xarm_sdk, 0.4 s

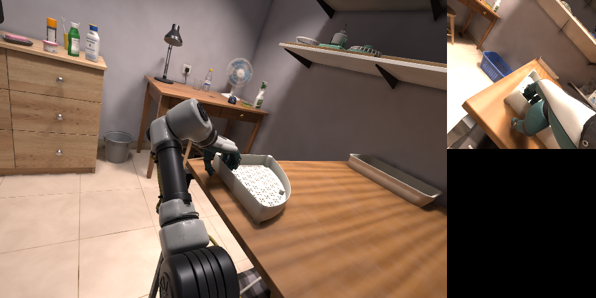R 748 -426 786, -2 -31 -95, 22 -93 30, 40, tips 16 19 124, 21 75 125, 4 74 125, -13 74 122, -28 77 109. Base. Head -38 -2. Camera 330 -57 1072, 70 -61 -37, -53 -79 31
arm.set_servo_cartesian([747.6, -425.9, 786.3, 162.4, 5.1, 11.5])
arm.set_gripper_position(354)
arm.move_thumb(15.6, 19.4, 124.0)
arm.move_index(20.9, 74.6, 125.3)
arm.move_middle(4.4, 74.0, 124.8)
arm.move_ring(-12.6, 74.5, 121.6)
arm.move_little(-27.7, 77.0, 109.0)
base.move(0.0, 0.0, 0.0)
head.move(-37.8, -1.9)

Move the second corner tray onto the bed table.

arm.set_servo_cartesian([747.6, -423.7, 840.9, 162.4, 5.0, 11.5])
arm.set_gripper_position(357)
arm.move_thumb(15.1, 18.8, 123.7)
arm.move_index(20.7, 75.0, 125.2)
arm.move_middle(5.1, 73.8, 124.6)
arm.move_ring(-12.6, 74.6, 121.5)
arm.move_little(-27.7, 77.1, 108.9)
